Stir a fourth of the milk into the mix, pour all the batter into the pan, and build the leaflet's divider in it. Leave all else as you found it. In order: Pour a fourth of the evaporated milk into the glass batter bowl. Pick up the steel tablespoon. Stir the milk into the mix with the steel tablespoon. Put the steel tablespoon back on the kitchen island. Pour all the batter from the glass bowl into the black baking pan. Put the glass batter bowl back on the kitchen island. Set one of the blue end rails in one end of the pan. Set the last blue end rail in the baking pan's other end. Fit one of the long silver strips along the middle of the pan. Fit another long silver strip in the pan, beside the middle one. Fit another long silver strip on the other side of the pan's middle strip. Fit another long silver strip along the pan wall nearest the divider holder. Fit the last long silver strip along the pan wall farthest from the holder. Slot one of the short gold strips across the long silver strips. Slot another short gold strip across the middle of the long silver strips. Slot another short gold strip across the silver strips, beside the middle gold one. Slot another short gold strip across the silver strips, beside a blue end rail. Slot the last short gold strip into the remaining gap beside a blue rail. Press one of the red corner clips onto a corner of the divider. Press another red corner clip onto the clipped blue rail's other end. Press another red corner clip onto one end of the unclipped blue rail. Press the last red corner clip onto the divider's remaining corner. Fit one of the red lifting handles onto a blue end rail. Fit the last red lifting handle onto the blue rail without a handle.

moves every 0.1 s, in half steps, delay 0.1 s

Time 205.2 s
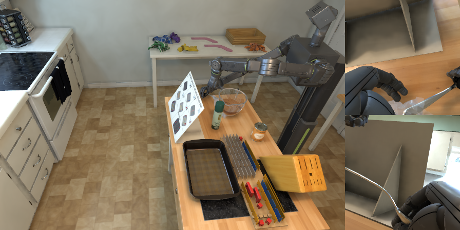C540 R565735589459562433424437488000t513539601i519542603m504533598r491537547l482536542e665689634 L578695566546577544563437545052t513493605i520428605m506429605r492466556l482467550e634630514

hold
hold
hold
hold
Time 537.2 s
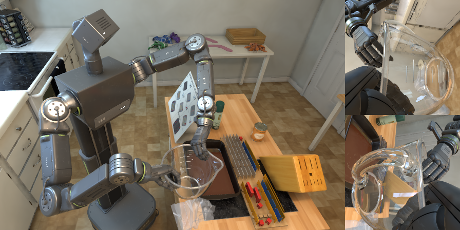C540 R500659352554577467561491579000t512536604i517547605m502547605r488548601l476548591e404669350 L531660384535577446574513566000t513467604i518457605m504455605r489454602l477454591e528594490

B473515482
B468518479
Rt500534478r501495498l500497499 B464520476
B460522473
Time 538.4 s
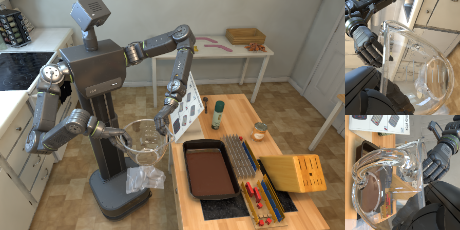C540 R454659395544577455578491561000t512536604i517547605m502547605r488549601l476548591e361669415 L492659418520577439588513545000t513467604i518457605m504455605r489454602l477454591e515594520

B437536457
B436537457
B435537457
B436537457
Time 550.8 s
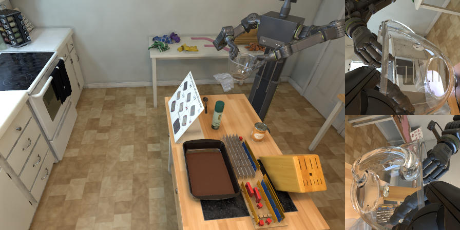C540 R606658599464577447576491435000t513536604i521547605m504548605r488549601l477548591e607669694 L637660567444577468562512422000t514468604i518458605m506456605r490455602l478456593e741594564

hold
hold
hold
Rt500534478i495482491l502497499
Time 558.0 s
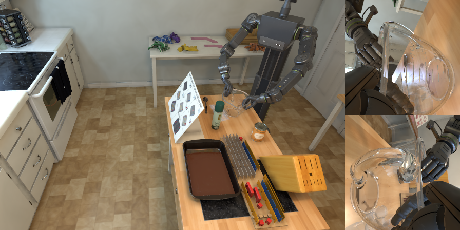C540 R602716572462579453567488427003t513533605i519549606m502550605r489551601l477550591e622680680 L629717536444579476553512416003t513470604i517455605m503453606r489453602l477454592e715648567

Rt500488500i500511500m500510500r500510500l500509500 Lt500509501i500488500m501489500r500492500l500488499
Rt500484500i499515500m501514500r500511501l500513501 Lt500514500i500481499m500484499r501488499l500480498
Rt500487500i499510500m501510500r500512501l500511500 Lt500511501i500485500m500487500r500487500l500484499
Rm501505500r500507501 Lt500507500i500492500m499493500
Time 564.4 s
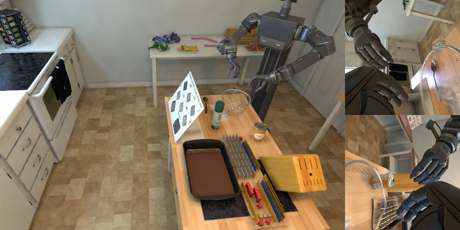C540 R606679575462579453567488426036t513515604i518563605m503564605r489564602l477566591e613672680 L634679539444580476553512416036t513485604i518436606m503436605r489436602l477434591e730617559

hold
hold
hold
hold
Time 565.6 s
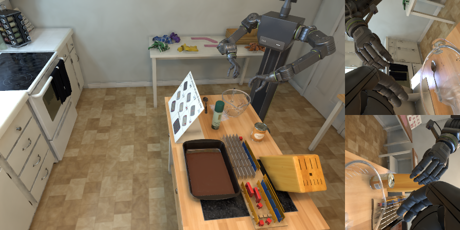C540 R606679575462579453567488426036t513515604i518563605m503564605r489564602l477566591e613672680 L634679539444580476553512416036t513485604i518436606m503436605r489436602l477434591e730617559

hold
hold
hold
hold
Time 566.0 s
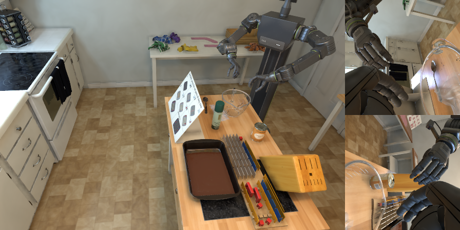C540 R606679575462579453567488426036t513515604i518563605m503564605r489564602l477566591e613672680 L634679539444580476553512416036t513485604i518436606m503436605r489436602l477434591e730617559

hold
hold
hold
hold
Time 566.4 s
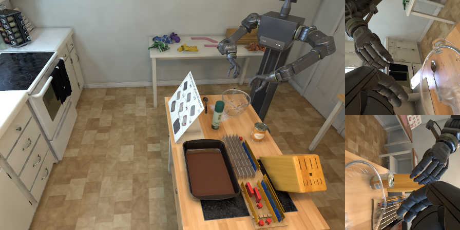C540 R606679575462579453567488426036t513515604i518563605m503564605r489564602l477566591e613672680 L634679539444580476553512416036t513485604i518436606m503436605r489436602l477434591e730617559

hold
hold
hold
hold
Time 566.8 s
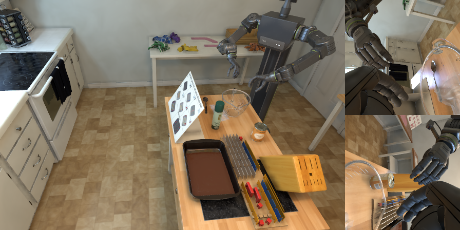C540 R606679575462579453567488426036t513515604i518563605m503564605r489564602l477566591e613672680 L634679539444580476553512416036t513485604i518436606m503436605r489436602l477434591e730617559

hold
hold
hold
hold
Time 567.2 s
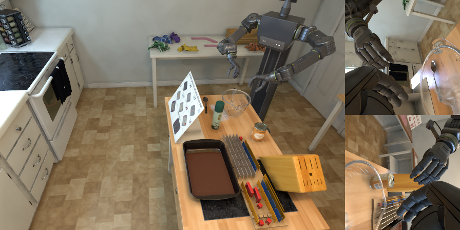C540 R606679575462579453567488426036t513515604i518563605m503564605r489564602l477566591e613672680 L634679539444580476553512416036t513485604i518436606m503436605r489436602l477434591e730617559

hold
hold
hold
hold
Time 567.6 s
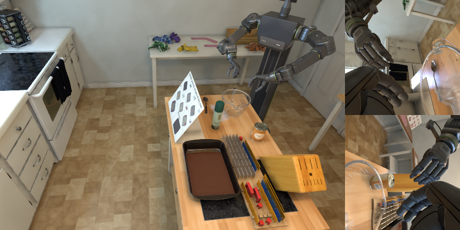C540 R606679575462579453567488426036t513515604i518563605m503564605r489564602l477566591e613672680 L634679539444580476553512416036t513485604i518436606m503436605r489436602l477434591e730617559

hold
hold
hold
hold
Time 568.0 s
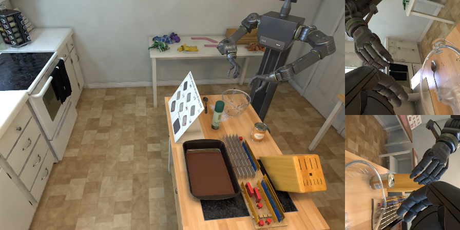C540 R606679575462579453567488426036t513515604i518563605m503564605r489564602l477566591e613672680 L634679539444580476553512416036t513485604i518436606m503436605r489436602l477434591e730617559

hold
hold
hold
hold
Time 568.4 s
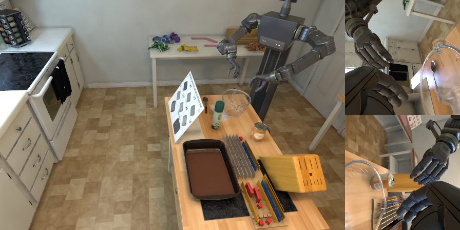C540 R606679575462579453567488426036t513515604i518563605m503564605r489564602l477566591e613672680 L634679539444580476553512416036t513485604i518436606m503436605r489436602l477434591e730617559

hold
hold
hold
hold
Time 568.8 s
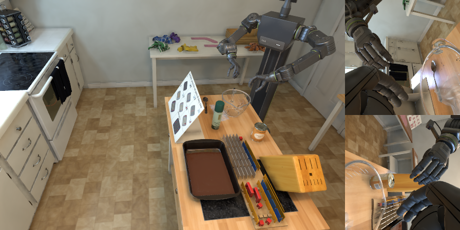C540 R606679575462579453567488426036t513515604i518563605m503564605r489564602l477566591e613672680 L634679539444580476553512416036t513485604i518436606m503436605r489436602l477434591e730617559

hold
hold
hold
hold
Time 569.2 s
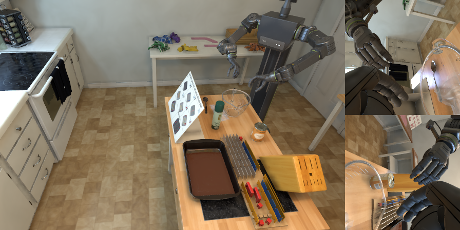C540 R606679575462579453567488426036t513515604i518563605m503564605r489564602l477566591e613672680 L634679539444580476553512416036t513485604i518436606m503436605r489436602l477434591e730617559

hold
hold
hold
hold
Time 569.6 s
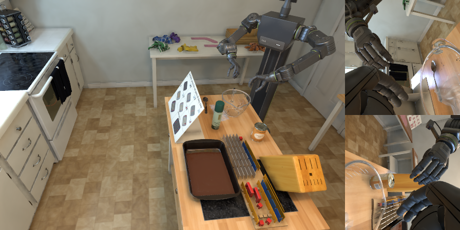C540 R606679575462579453567488426036t513515604i518563605m503564605r489564602l477566591e613672680 L634679539444580476553512416036t513485604i518436606m503436605r489436602l477434591e730617559

hold
hold
hold
hold
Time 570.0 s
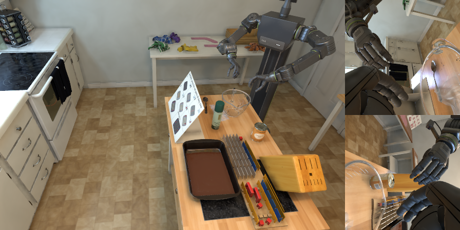C540 R606679575462579453567488426036t513515604i518563605m503564605r489564602l477566591e613672680 L634679539444580476553512416036t513485604i518436606m503436605r489436602l477434591e730617559

hold
hold
hold
hold
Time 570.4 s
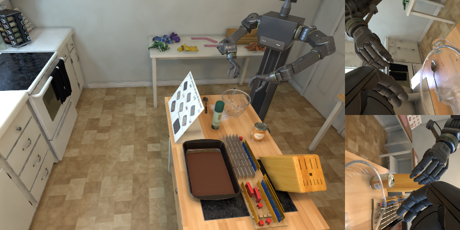C540 R606679575462579453567488426036t513515604i518563605m503564605r489564602l477566591e613672680 L634679539444580476553512416036t513485604i518436606m503436605r489436602l477434591e730617559

hold
hold
hold
hold
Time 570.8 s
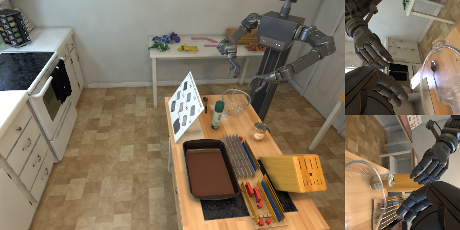C540 R606679575462579453567488426036t513515604i518563605m503564605r489564602l477566591e613672680 L634679539444580476553512416036t513485604i518436606m503436605r489436602l477434591e730617559

hold
hold
hold
hold
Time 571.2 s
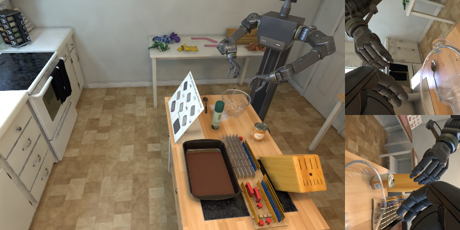C540 R606679575462579453567488426036t513515604i518563605m503564605r489564602l477566591e613672680 L634679539444580476553512416036t513485604i518436606m503436605r489436602l477434591e730617559

hold
hold
hold
hold
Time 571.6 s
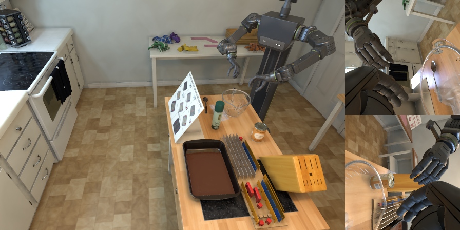C540 R606679575462579453567488426036t513515604i518563605m503564605r489564602l477566591e613672680 L634679539444580476553512416036t513485604i518436606m503436605r489436602l477434591e730617559

hold
hold
hold
hold
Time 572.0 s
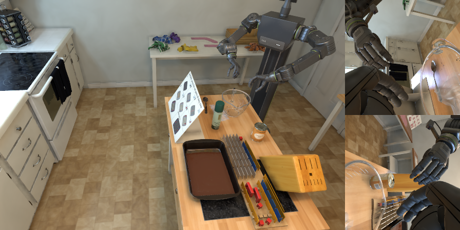C540 R606679575462579453567488426036t513515604i518563605m503564605r489564602l477566591e613672680 L634679539444580476553512416036t513485604i518436606m503436605r489436602l477434591e730617559

hold
hold
hold
hold
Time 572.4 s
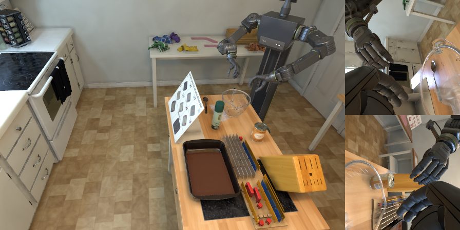C540 R606679575462579453567488426036t513515604i518563605m503564605r489564602l477566591e613672680 L634679539444580476553512416036t513485604i518436606m503436605r489436602l477434591e730617559

hold
hold
hold
hold
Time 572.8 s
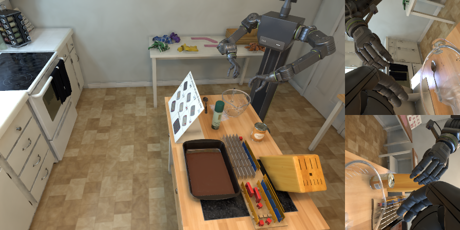C540 R606679575462579453567488426036t513515604i518563605m503564605r489564602l477566591e613672680 L634679539444580476553512416036t513485604i518436606m503436605r489436602l477434591e730617559

hold
hold
hold
hold
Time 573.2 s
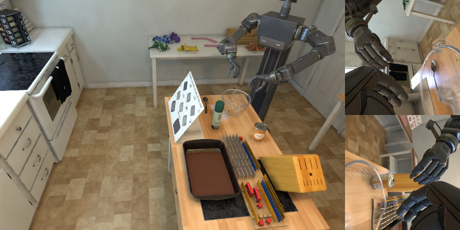C540 R606679575462579453567488426036t513515604i518563605m503564605r489564602l477566591e613672680 L634679539444580476553512416036t513485604i518436606m503436605r489436602l477434591e730617559

hold
hold
hold
hold
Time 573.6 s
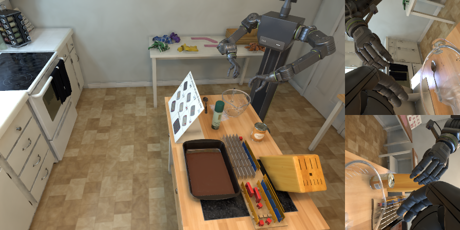C540 R606679575462579453567488426036t513515604i518563605m503564605r489564602l477566591e613672680 L634679539444580476553512416036t513485604i518436606m503436605r489436602l477434591e730617559

hold
hold
Lt500503501i500496501m500498500r500501500
Lt499510501i501488501m501492501r501512495l500506500
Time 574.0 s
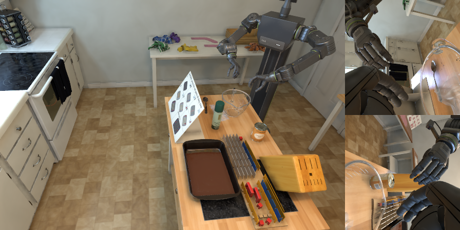C540 R606679575462579453567488426036t513515604i518563605m503564605r489564602l477566591e613672680 L634679539444580476553512416036t513485604i518436606m503436605r489436602l477434591e730617559

Lt500519500i502483500m501483501r502527479l503522493
Lt500522498i502479498m502478500r502529463l505533475
Lt500517498m502481499r502517464l504527462
Lr501506476l503512469
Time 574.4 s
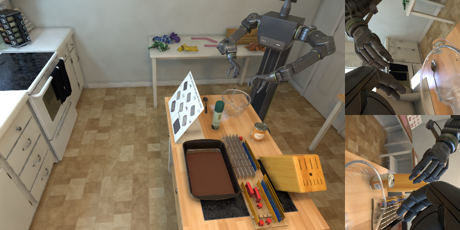C540 R606679575462579453567488426036t513515604i518563605m503564605r489564602l477566591e613672680 L634679539444580476553512416068t513501605i519419606m504421607r490461583l480456584e730617559

Lr500500488l500500483
Lr500500494l501500494
Ll501500498
Ll500500498
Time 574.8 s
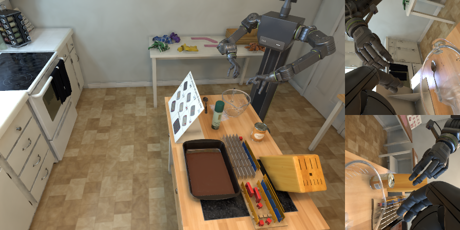C540 R606679575462579453567488426036t513515604i518563605m503564605r489564602l477566591e613672680 L634679539444580476553512416081t512510603i520411604m506410605r492466557l482467552e730617559

Rt500497501i500504501m500501500 Lr500500499l500500499
Rt500489501i501512501m501508501r500488495l501494500 Ll500500499
Rt500481500i501519500m501517501r501474481l504477492 Ll500500499
Rt500478498i502519499m502522500r502471464l505469477
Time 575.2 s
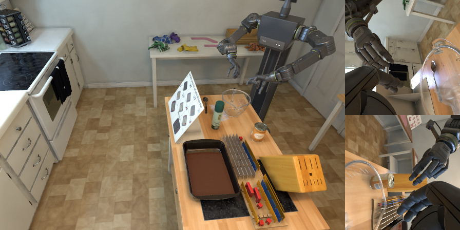C540 R606679575462579453567488426042t513512605i518568606m503566605r489562602l477565592e613672680 L634679539444580476553512416081t512510603i520411604m506410605r492466556l482468551e730617559

Rm502519499r503482461l504474462
Rt500491498i501508498m501511499r502495472l503488468
Rr500499489l501498483
Rr500500495l500501494
